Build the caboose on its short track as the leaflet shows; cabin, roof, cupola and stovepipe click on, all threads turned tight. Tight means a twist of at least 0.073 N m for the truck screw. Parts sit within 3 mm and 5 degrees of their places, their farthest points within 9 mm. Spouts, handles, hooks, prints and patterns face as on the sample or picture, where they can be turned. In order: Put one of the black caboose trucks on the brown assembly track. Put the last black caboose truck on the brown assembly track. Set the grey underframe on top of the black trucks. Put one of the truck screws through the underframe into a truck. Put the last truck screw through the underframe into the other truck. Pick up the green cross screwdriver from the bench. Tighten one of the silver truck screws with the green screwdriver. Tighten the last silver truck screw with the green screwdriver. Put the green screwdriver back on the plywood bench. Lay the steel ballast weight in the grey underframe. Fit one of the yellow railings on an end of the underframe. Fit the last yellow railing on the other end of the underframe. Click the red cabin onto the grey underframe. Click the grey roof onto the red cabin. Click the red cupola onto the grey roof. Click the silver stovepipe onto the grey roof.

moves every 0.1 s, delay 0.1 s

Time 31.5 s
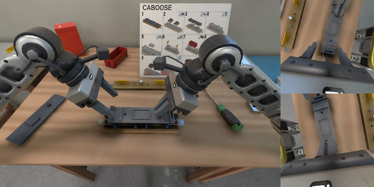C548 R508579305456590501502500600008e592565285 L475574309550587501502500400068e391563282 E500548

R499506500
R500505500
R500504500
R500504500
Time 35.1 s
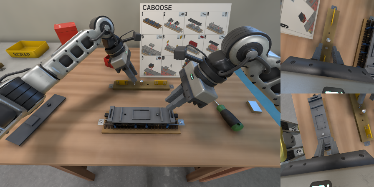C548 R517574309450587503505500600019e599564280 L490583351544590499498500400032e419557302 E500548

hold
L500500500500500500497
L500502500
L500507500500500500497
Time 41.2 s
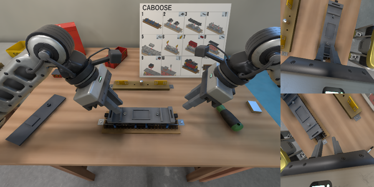C548 R534576312461591515546505589031e610558269 L478574306545589500499500400019e395562286 E500548

R541504508495528494500 L462492504
R542504508496528494504 L462493504500499500500
R542504508496528494500 L464494503
R541505507496528494504 L468494503
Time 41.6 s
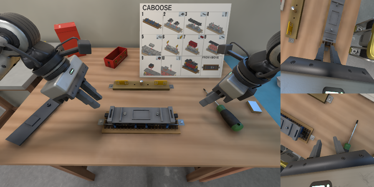C548 R552578316477595521578505562039e616552261 L462570308544590501501500400019e384557277 E500548

R540508507495527494500 L473495503500499501500
R536511506496524495500 L479496503
R524512504497516497500 L486498502
R511513501499508498500 L491499501499500500500
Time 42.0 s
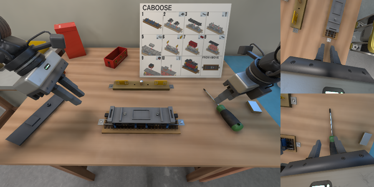C548 R569581319493598521596501527043e619548256 L450567309544590501502500400019e377553269 E500548

R503509501
L499500500
R500500500
hold
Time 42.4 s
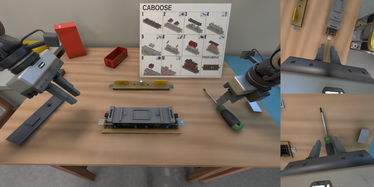C548 R572585319496598520598500520043e620548255 L448567309544590500502500400019e376552268 E500548

R500500500500500500497
R499504500500500500497
R499509500
R499513500500499500500
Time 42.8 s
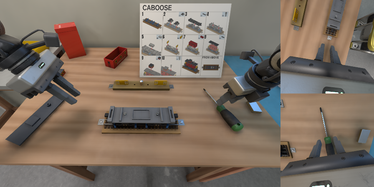C548 R572586319496598520598500520040e620548255 L448567309544590500502500400019e376552268 E500548

R499515500
R500515500
R500514500500500500497
R500511500500500500496
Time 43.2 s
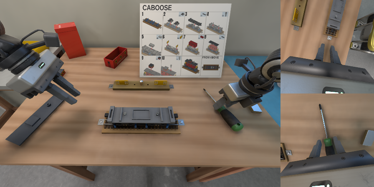C548 R572592319496598520598500521037e620549254 L448567309544590501502500400019e376552268 E500548

R500509500
R500505500
hold
hold
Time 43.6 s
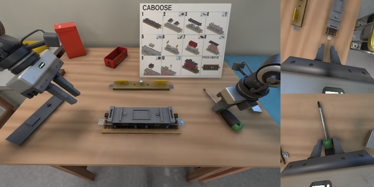C548 R571595319496598520598500521036e620550253 L448567309544590501502500400019e376552268 E500548

R500500500500500500495
hold
R500500500500500500495
hold
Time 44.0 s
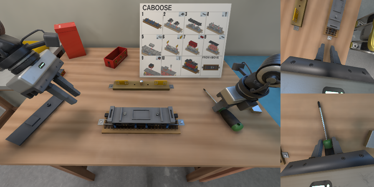C548 R571595319496598520598500521027e620550253 L448567309544590500502500400019e376552268 E500548

R500500500500500500495
hold
R500499500 L500499500
R500494500 L503498500501498500500
R499487500 L507496501502497500504
R495476501499501502500 L514492501504494499500
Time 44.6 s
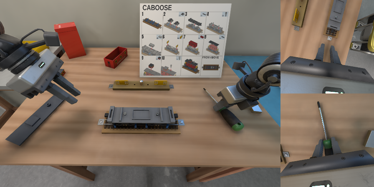C548 R571594319496598520598500521027e620550253 L449567309544590502504501400021e376552268 E500548

R488468502497504504500 L521487502506491499504
R474467505492509509500 L529483503508487498500
R459471508489513513500e479510543 L535479504509484498505
R451475509487514516500e480497543 L537477504510483498500
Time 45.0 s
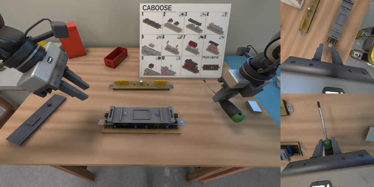C548 R563581321488598513599511511027e617552261 L459561310544588518519510402032e380552274 E500548

R449476509487515516500e482489538 L537476504511483498505
R449476509487516517500e479495534 L538476503511483497500e531476540
R449477510486516517500e475503531 L538476503511482497504e530459538
R449477510486516517500 L537476503511482498500e532447535
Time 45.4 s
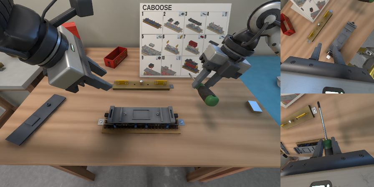C548 R539569325463593498592536482027e605551281 L477549312538581545546526415041e395542295 E500548

R449476511487516517500 L537476503510483498505
R449476511487516517500 L536476502510483497500e543442524
R450477511487516516500 L534477502510483497503e543436514
R454477510488514515500 L528479502509485498500e539444506
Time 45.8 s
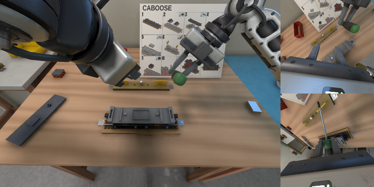C548 R517559330441580492573549453027e593553291 L492539313526571565566536434049e414517305 E500548

R460480509490512513500 L523483501507489498500e534460501
R472486507493509510500 L516489501504493498500e523473498
R483491504496506506500 L509494501502496499500e513482497
R492496502498503503500 L504497500501498500500
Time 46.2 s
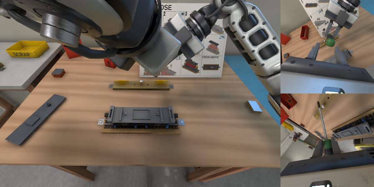C548 R505553333429570492559553439027e587554295 L500534313519566572574539445049e424506305 E500548

hold
hold
hold
L501504505e496497498
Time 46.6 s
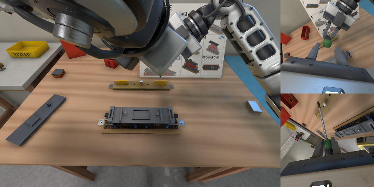C548 R504553333428569492557553438027e587555295 L500534313518566573575539446049e425503305 E500548

L503510511e494495497
L505517520e495502500
L506522525500500499497
L506522526
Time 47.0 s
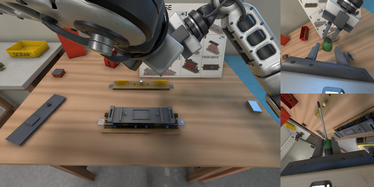C548 R504553333428569492557553438027e587555295 L502539320518566573575539446048e424503304 E500548

L505519522500501500500
L504515516
L503511511
L502505506
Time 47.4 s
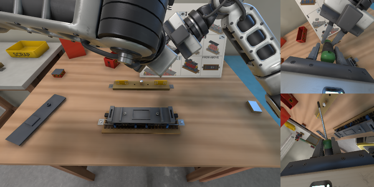C548 R504553333428569492557553438027e587555295 L504546328519566573574539446046e424509306 E500548

L500502502500500500497
L500500500500500500497
L500500499500500500460
L500499499500500500460
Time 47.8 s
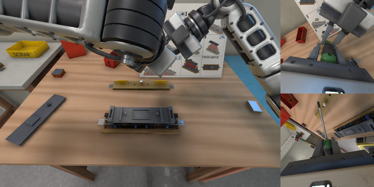C548 R504553333428569492557553438027e587555295 L504547329519566573574539445032e424510306 E500548

L500499500500500500490
L500499500500500500490
L500499500500500500490
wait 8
R500500500500500500516
hold
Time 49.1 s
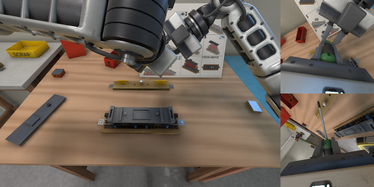C548 R504553333428569492557553437033e587554295 L504547329519566573574539445032e424510306 E500548

L500499500
R500500500
R502498500
R507494501
R516486501502499500500
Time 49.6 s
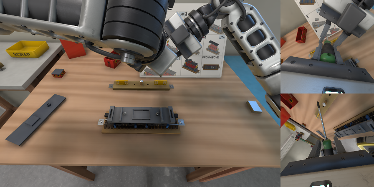C548 R504552333428569492557553437043e587554295 L504547329519566573574539445032e424510306 E500548

R526479500504497500500
R529481497509492500500 L498499498498498498500
R526491493515486500500 L495498495493494495500
R520501490519481500500 L490496490486487491500
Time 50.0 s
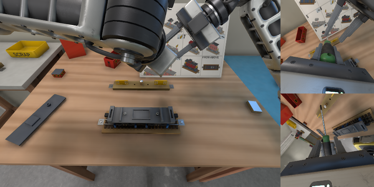C548 R513546333428569493560557444043e591551294 L504547329519567572575537446032e423510306 E500548

R516508489520480501500 L484493484478478486500
R514510488521480501500 L480491478473471484500
R513510488521481501500 L477490475470466486500e489492495
R513510488521481500500 L476490474469463489500e487479490
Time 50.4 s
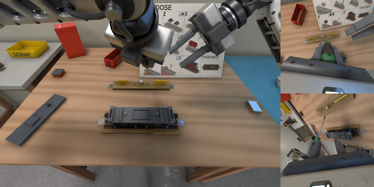C548 R521548328430571494570569482043e597553288 L498544322514583555593508464032e420511306 E500548

R513510488521481500500 L476488473470461492500e486475488
R513510488521480500500 L477490473471460495500e487476487
R513510489520480501500 L478494475473461499500e489481488
R512511489520480501500 L483500481480467501500
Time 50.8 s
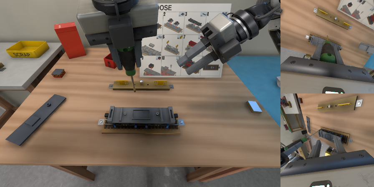C548 R527552323431572497568567529043e603557280 L487540310504599514596492528032e414501300 E500548

R512511489521481500500 L491507490489477501500
R513510488521481500500 L497509496496487501500
R513510488521481501500 L499506499
R513510489521480501500
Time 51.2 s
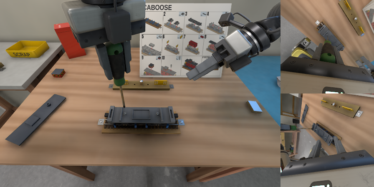C548 R533557318431572499555552565043e608560271 L483542306500600500583500555032e412501300 E500548

R512510489521480500500
R512510488520480500500e507507480
R513510488520481501500e506508478
R513509489520481501500
